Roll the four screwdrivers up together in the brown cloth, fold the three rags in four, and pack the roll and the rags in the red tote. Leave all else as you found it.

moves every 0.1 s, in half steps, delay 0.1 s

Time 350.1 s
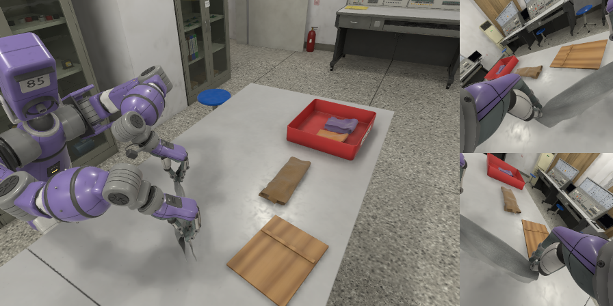C536 R459653369502600500597498523000t515539624i523550626m504548625r488547622e364625368 L446653421501600500403501477000t514461625i519447626m503452626r487453622e426602491

R437500485e437506435 L441500485
R466500494e470504468 L468500494
R504502502e508500504 L506500502
R542500510 L542500510
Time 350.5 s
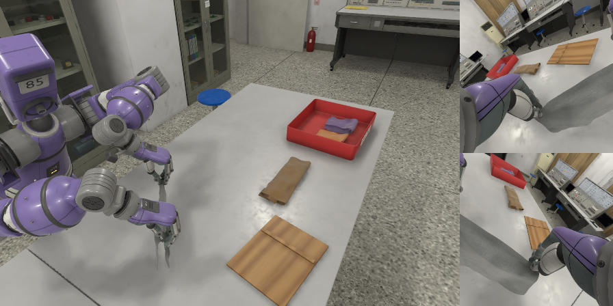C536 R451653367502600500597498523000t515539624i523550626m504548625r488547622e356626360 L438653419502600500403501477000t514461625i519447626m503452626r487453622e425601488

R563500515 L563502515
R569498519 L569502517
R526500507 L526500507
R470500493 L470500493
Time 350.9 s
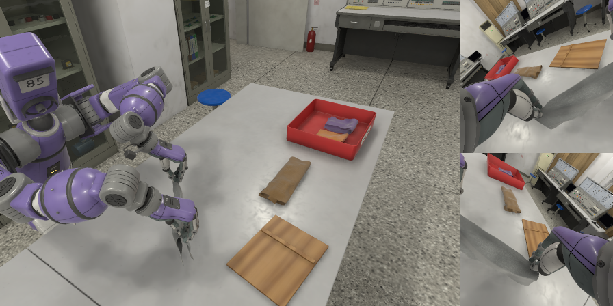C536 R462653371501600501597499524000t515539624i523550626m504548625r488547622e368623373 L450653422501600500403501476000t514461625i519447626m503452626r487453622e427603492

R433500477500500500500 L433498481e489484477
R433500481 L433498483
R462502492 L462500494
R496500502 L498500502
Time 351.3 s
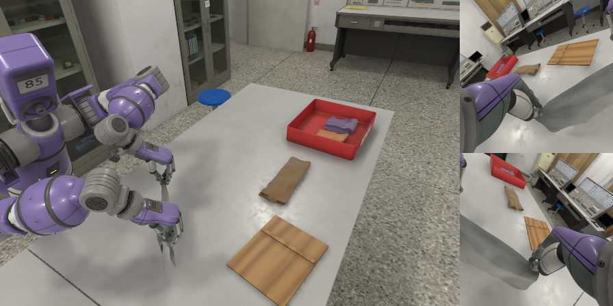C536 R451653367501600500597498523000t515539624i523550626m504548625r488547622e358626361 L438653419502600500403502477000t514461625i519447626m503452626r487453622e425601488

R534500510 L536500508
R561500515 L561500513
R573500520 L571502518
R555500515 L555502515
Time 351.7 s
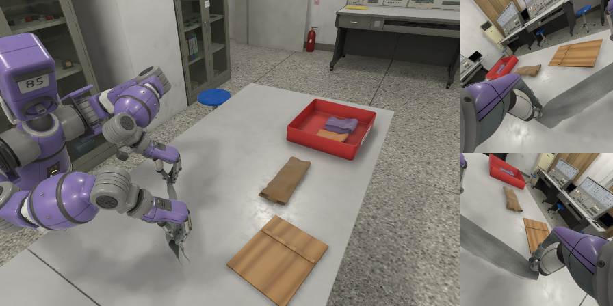C536 R459653369501600501597499524000t515539624i523550626m504548625r488547622e363625366 L446653421501600500403501476000t514461625i519447626m503452626r487453622e426602490

R526500507 L528500507
hold
hold
hold
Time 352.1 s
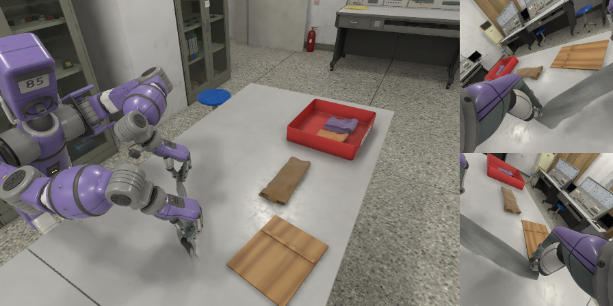C536 R464653370501600501597499524000t515539624i523550626m504548625r488547622e371622377 L452653422501600500403501477000t514461625i519447626m503452626r487453622e427603492

hold
hold
hold
hold
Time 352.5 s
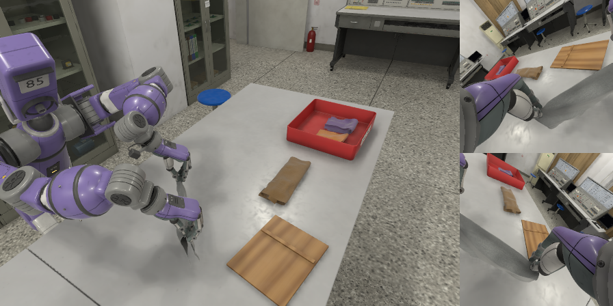C536 R464653370501600501597499524000t515539624i523550626m504548625r488547622e371622377 L452653422501600500403501477000t514461625i519447626m503452626r487453622e427603492

hold
L498498500
hold
hold
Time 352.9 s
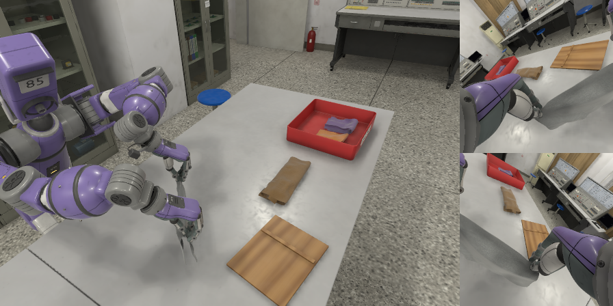C536 R464653370501600501597499524000t515539624i523550626m504548625r488547622e371622377 L451653422501600500403501477000t514461625i519447626m503452626r487453622e427603492

hold
hold
hold
hold
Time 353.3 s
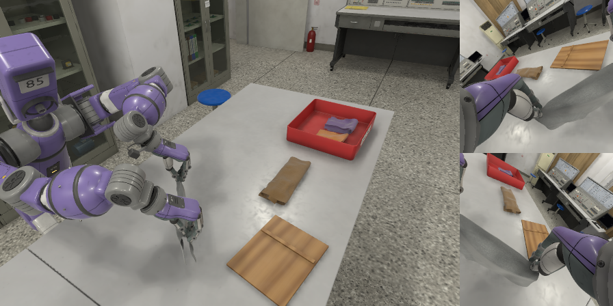C536 R464653370501600501597499524000t515539624i523550626m504548625r488547622e371622377 L451653422501600500403501477000t514461625i519447626m503452626r487453622e427603492

hold
hold
hold
hold
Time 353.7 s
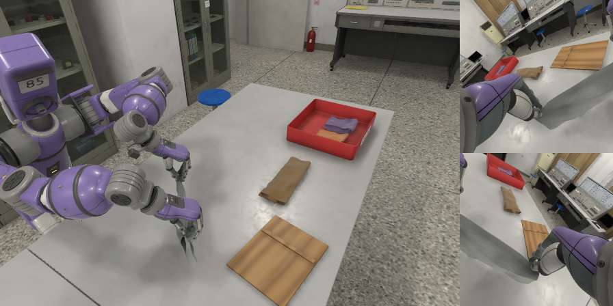C536 R464653370501600501597499524000t515539624i523550626m504548625r488547622e371622377 L451653422501600500403501477000t514461625i519447626m503452626r487453622e427603492

hold
hold
hold
hold
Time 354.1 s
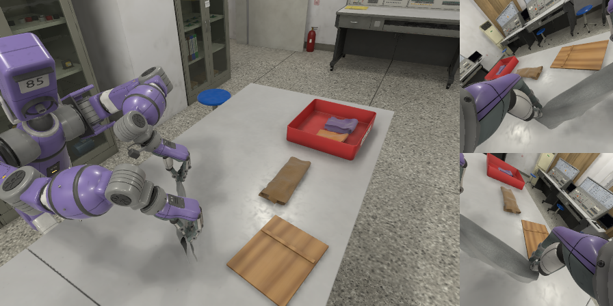C536 R464653370501600501597499524000t515539624i523550626m504548625r488547622e371622377 L451653422501600500403501477000t514461625i519447626m503452626r487453622e427603492

hold
hold
hold
hold
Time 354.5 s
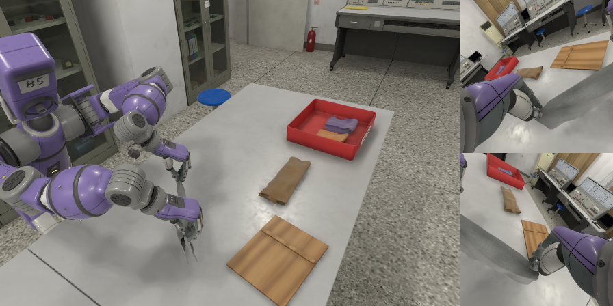C536 R464653370501600501597499524000t515539624i523550626m504548625r488547622e371622377 L451653422501600500403501477000t514461625i519447626m503452626r487453622e427603492

hold
hold
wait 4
R498510498500500496500 L496510500500500498500
R492520498500500494500 L490522498502500494500
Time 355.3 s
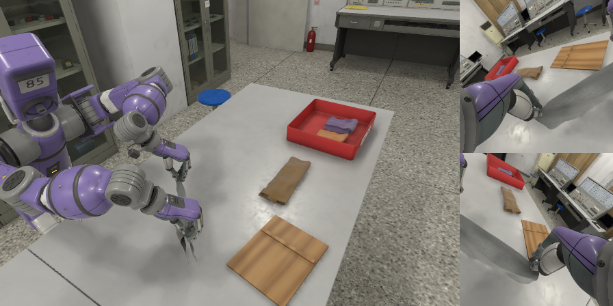C536 R464653370501600501597499524000t515539624i523550626m504548625r488547622e371622377 L451653422501600500403501477000t514461625i519447626m503452626r487453622e427603492

R482532495502500492500e459532440 L482532495502500490500
R472536493502500490500 L472534493502500490500e499504482
R462534490502500490500 L464532492502500492500e497502478
R458526490 L458526490502500494500e495500474
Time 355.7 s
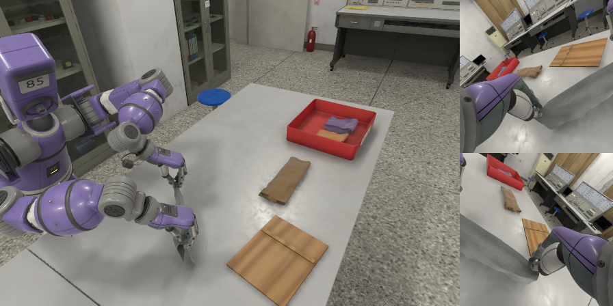C536 R459660369508600501597491523000t515539624i523550626m504548625r488547622e360630363 L446660421508600502403508477000t514461625i519447626m503452626r487453622e427604489

R454524490502500496500 L456526490502500494500
R454524490502500494500 L456526490
R456526490502500494500 L456526490500500496500
R456528490502498494500 L457526488500500494500
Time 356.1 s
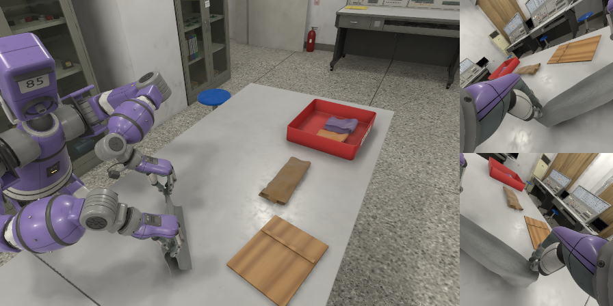C536 R450665367512599502597487523000t515539624i523550626m504548625r488547622e349635354 L437665419512599503403512477000t514461625i519447626m503452626r487453622e426606483

R458528490502498496500i496484493 L456528490502500494500
R458530490502500496500 L458530490502500494500e490506461
R458530490502500494500t503527488 L458530490502500496500e484496459
R460530490502500494500 L460530490502500496500e480490459
